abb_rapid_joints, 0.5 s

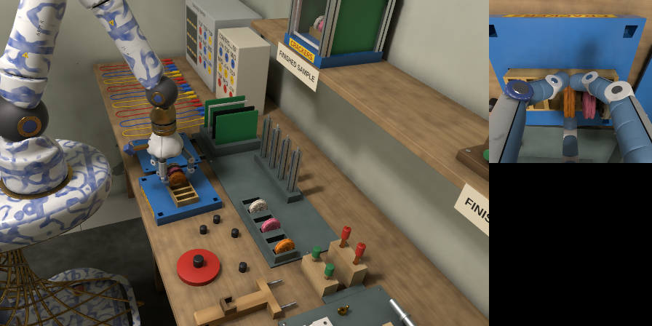R joints -21 18 -32 138 20 27 -91, 364 -50 55, 1 -1 -100, 45 89 -1, 33, tips 0 -10 147, 6 4 146, -49 28 148. Torso joints 471. Base. Camera 168 -888 737, 36 72 -59, 91 -40 7
MoveAbsJ [-20.7,18.3,-32.1,137.5,19.7,27.4,-91.0], vmax, fine, tool0;
g_MoveTo 33.0;
Set_thumb [0.0,-9.5,146.7];
Set_index [5.9,3.8,145.6];
Set_middle [-49.5,28.2,148.2];
Set_torso [471.1];
Set_base [0.0,0.0,0.0];

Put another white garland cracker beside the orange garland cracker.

MoveAbsJ [-20.6,18.4,-32.0,137.5,19.8,27.4,-91.0], vmax, fine, tool0;
g_MoveTo 42.5;
Set_thumb [0.0,-11.9,146.8];
Set_index [8.1,4.6,146.6];
Set_middle [-58.0,33.2,147.0];
Set_base [0.1,-0.2,0.0];
